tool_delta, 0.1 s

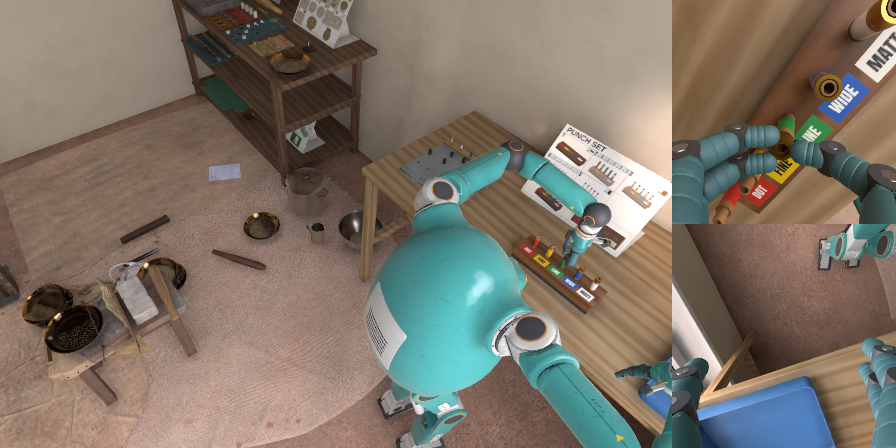R 719 1068 397, 0 100 0, -32 0 95, 126, tips 0 -75 146, 12 74 147, -12 74 147. L 758 1201 914, 5 99 11, -35 12 -93, 8, tips 0 13 129, 12 -12 131, -12 -12 131. Base. Camera 1306, 0 75 66, 100 0 0

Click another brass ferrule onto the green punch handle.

R500500500 L500499505500500500492t500489493i500511493m500511494 B500500500
